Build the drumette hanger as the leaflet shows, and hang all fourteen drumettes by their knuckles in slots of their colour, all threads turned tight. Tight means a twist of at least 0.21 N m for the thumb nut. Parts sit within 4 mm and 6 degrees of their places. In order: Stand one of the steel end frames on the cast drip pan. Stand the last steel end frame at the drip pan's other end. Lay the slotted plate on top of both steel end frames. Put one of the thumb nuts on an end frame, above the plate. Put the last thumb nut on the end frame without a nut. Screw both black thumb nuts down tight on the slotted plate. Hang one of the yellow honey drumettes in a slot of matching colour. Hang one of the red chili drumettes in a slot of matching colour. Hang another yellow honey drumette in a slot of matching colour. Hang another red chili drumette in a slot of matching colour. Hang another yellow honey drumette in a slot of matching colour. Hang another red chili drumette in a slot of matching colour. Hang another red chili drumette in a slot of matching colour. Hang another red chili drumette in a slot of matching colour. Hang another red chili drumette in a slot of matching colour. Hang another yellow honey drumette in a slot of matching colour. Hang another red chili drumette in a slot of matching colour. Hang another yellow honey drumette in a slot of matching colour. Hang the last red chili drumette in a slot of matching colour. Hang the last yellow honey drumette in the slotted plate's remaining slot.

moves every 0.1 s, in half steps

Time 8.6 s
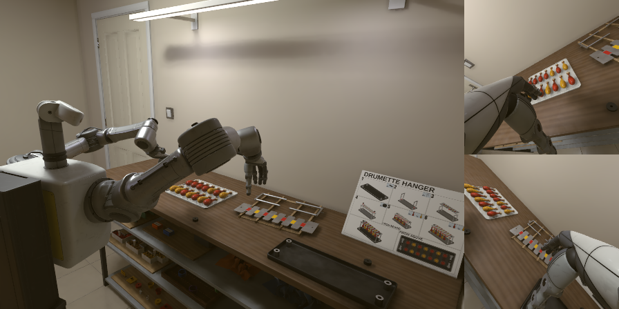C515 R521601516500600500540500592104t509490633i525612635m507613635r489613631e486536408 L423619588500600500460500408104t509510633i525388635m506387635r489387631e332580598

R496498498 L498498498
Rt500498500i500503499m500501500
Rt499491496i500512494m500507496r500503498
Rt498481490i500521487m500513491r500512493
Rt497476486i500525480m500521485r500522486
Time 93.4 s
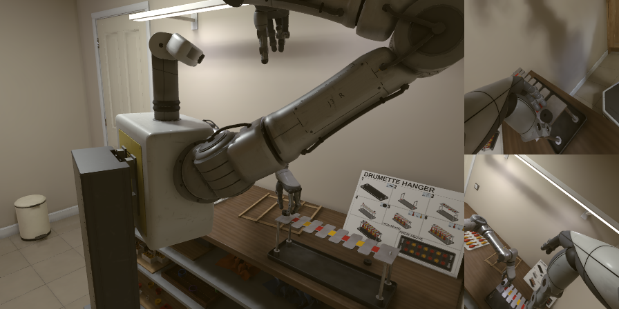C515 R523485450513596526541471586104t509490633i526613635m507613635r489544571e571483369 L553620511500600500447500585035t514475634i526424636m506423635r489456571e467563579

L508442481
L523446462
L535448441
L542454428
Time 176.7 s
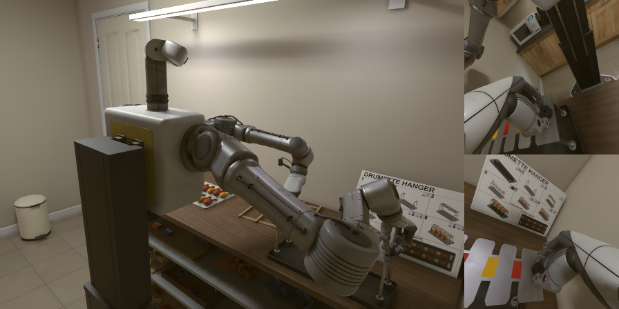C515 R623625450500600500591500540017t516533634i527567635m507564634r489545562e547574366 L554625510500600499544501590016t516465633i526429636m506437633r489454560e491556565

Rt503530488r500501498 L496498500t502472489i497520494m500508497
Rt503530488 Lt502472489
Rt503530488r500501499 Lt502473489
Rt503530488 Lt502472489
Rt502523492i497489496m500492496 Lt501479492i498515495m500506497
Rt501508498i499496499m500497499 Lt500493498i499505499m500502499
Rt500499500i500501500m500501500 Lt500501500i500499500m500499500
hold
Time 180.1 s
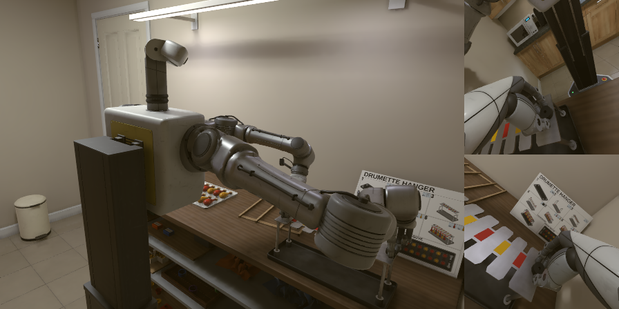C515 R623625450500600500562500578020t515531635i526569636m507567636r489544571e550559365 L554625510500600500547500588019t516467634i526428636m507435635r489457571e491556564

Rt501506498i500496499m500497499 Lt502479492i497518495m499508495r500500497
Rt502519494i499491497m500492497r500500497 Lt503471488i497522493m499512494
Rt503530489i498485495m499488494 Lt503471489m499509496r500500497
R496498500500514500500t504532487i497484494m499487493r500500497 Lt503472489i497521493m500506498r500500497
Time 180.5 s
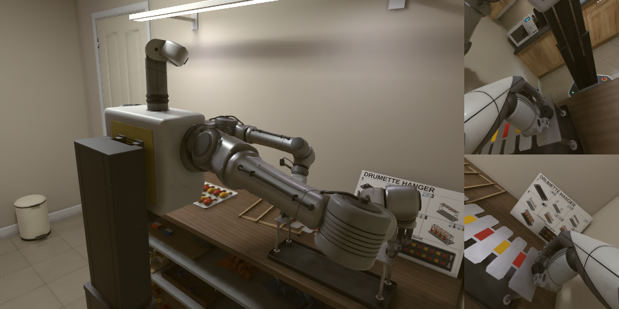C515 R623625450500600500563500578017t516533634i526568636m506565635r489544569e550560364 L555625510500600500547500588011t516464634i527430636m506443631r489457568e491556564

R494498501500540500500t504532487i497483494m499487494r500500497 Lt502472488i496522492m500503499r500500497
R494496501500560500500t503532487r500500497 Lt503471488i496524492m501501500r500500497
R496496502500568500500t503531488r500500497 Lt502471488r500499497
R496496504500556500500t503531488m500491496r500500497 Lt502471488m500501500r500499497
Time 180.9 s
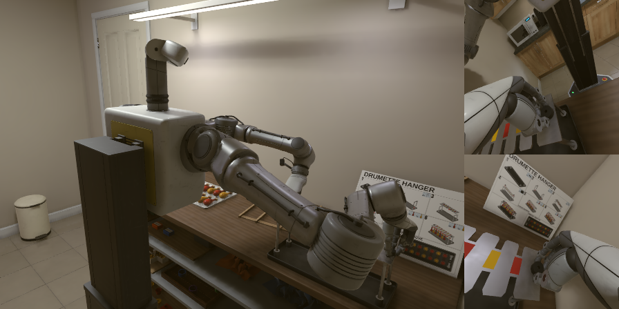C515 R623625449499600500588501547015t516533634i528568636m506561633r489544565e548569365 L555625510500600500547500588011t516464634i528430636m507444631r489456564e491556564

R494496505500532498500t503531488i495482494m500493497r500501497 Lt502471488r500499497
Rt504532487r500501497 L492498503500502500500t502473489i495521493m500500501
Rt504532487 Lt502474490i495520493m500499501r500499498
Rt504532487m501491496r500501498 Lt502475490m500498501
R496496500500500500500t504532487 L496498500500500500500t501476491i496522493r500498499
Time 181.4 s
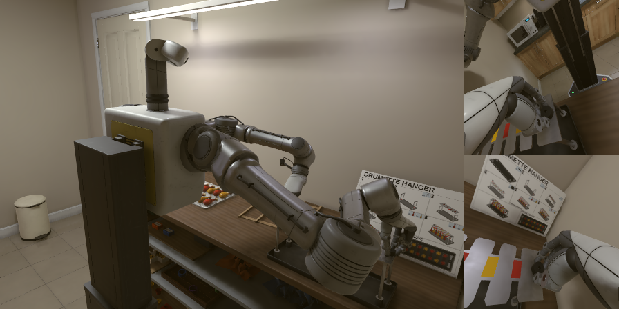C515 R623625450500600500592500540016t516533634i528567636m506563634r489545562e548573366 L555625510500600500548500588011t516464634i526429637m506443632r489455561e491556563

Rt504532487i495483493r500501499 Lt501476491
Rt504532487i495482493r500501499 Lt501476491i496522492
Rt504532487 Lt501476491
R496496500500500500500t504532487 Lt501476491
Rt504532487 Lt501476491
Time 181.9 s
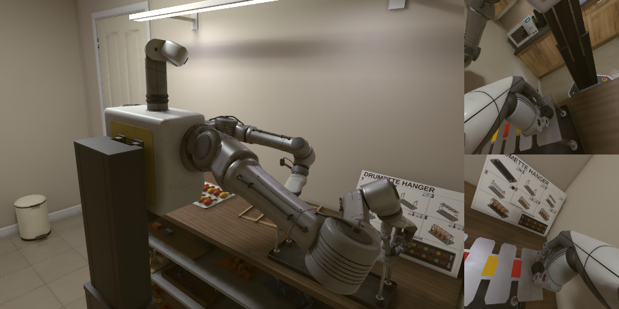C515 R622625449500600500591500541016t516533634i528568636m506563634r489546560e548572366 L555625510500600500548500588012t516464634i525430637m506443632r489453560e492556563

Rt504532487 Lt501476491
Rt504532487m500491496 Lt501476491m501498501
R496496500500500500500t504532487 Lt500476490
Rt504532487i494481493 Lt500476490
Rt504531487 Lt500476491
Rt504531487 Lt500476491
Rt503526491i496484495m500493497 Lt500481493i498518494
Rt501510497i499494498m500497499 Lt500493498i499507498m500499500
Rt500499500i501500500m501500500 Lt500501500i499500500
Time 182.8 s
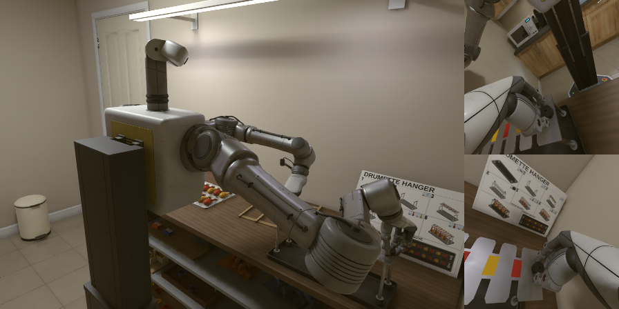C515 R622625450500600500591500542017t516533634i527569636m506564634r489546560e547572366 L555625510500600500548500588012t516464634i526429637m507443632r489453560e492556563

Rm500501500 Li499500500
Rt500499500i499501500 Li499499500
R496498500m500501500 Lt500500499m500498501
Rt500498500i499502500m500503500 Lt500502500i500498500m500496501
Rt499495499i499505499m500508500r500499503 Lt499506500i500495499m500488502r500501503
